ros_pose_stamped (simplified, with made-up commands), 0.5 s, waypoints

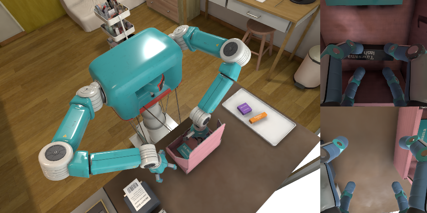R 421 -197 872, -1 15 -99, 72 68 10, 95, tips 0 -55 123, 54 0 123, 0 54 123, -54 0 123. L 404 52 802, 1 1 -100, -72 -69 -1, 45, tips 0 29 123, 29 0 123, 0 -29 124, -30 0 124. Base. Camera 690 -262 1739, -51 25 -82, 61 78 -14
right_pose: {position: {x: 0.4209, y: -0.1970, z: 0.8724}, orientation: {x: -0.392, y: -0.917, z: -0.069, w: 0.033}}
right_gripper: {position: 0.0955}
right_thumb: {thumb_x: 0.0000, thumb_y: -0.0547, thumb_z: 0.1232}
right_index: {index_x: 0.0543, index_y: 0.0000, index_z: 0.1231}
right_middle: {middle_x: 0.0000, middle_y: 0.0542, middle_z: 0.1229}
right_ring: {ring_x: -0.0544, ring_y: 0.0000, ring_z: 0.1234}
left_pose: {position: {x: 0.4037, y: 0.0518, z: 0.8021}, orientation: {x: -0.921, y: 0.391, z: -0.002, w: 0.005}}
left_gripper: {position: 0.0454}
left_thumb: {thumb_x: 0.0000, thumb_y: 0.0295, thumb_z: 0.1230}
left_index: {index_x: 0.0294, index_y: 0.0000, index_z: 0.1232}
left_middle: {middle_x: 0.0000, middle_y: -0.0293, middle_z: 0.1237}
left_ring: {ring_x: -0.0298, ring_y: 0.0000, ring_z: 0.1236}
base: {forward: 0.0000, left: 0.0000, turn_left: 0.000}

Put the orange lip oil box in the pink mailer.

right_pose: {position: {x: 0.4205, y: -0.1970, z: 0.8722}, orientation: {x: -0.392, y: -0.917, z: -0.069, w: 0.032}}
right_gripper: {position: 0.0957}
right_thumb: {thumb_x: 0.0000, thumb_y: -0.0549, thumb_z: 0.1231}
right_index: {index_x: 0.0547, index_y: 0.0000, index_z: 0.1231}
right_middle: {middle_x: 0.0000, middle_y: 0.0544, middle_z: 0.1227}
right_ring: {ring_x: -0.0548, ring_y: 0.0000, ring_z: 0.1234}
left_pose: {position: {x: 0.3618, y: 0.1250, z: 0.8632}, orientation: {x: -0.920, y: 0.392, z: 0.000, w: 0.005}}
left_gripper: {position: 0.0673}
left_thumb: {thumb_x: 0.0000, thumb_y: 0.0405, thumb_z: 0.1230}
left_index: {index_x: 0.0404, index_y: 0.0000, index_z: 0.1232}
left_middle: {middle_x: 0.0000, middle_y: -0.0403, middle_z: 0.1227}
left_ring: {ring_x: -0.0405, ring_y: 0.0000, ring_z: 0.1235}
